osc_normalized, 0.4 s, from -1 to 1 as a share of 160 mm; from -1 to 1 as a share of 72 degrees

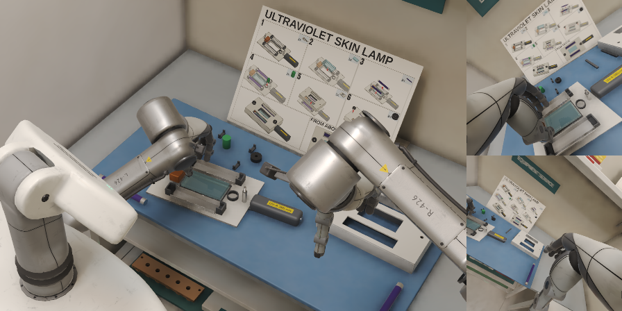R 488 -170 367, 0 0 -100, 100 0 0, 104, tips 9 -10 133, 25 112 135, 7 113 135, -11 113 131. L 662 260 107, 0 0 -100, -99 -16 0, 41, tips 14 -22 134, 26 -79 136, 7 -79 136, -11 -44 71. Base. Camera -280 -513 1315, 58 42 -70, 60 -80 2

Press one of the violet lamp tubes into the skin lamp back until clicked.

[-0.004, 0.006, 0.002, 0.000, 0.000, 0.000, -1.00, 0.000, 0.000, 0.000, 0.000, 0.000, 0.000, 0.000, 0.000, 0.000, 0.000, 0.000, 0.000, -0.404, 0.518, -0.001, 0.002, 0.000, -0.066, 0.42, -0.001, 0.000, 0.000, 0.000, 0.024, 0.001, 0.000, 0.005, 0.000, 0.000, 0.000, 0.000, 0.000, 0.000, 0.000]
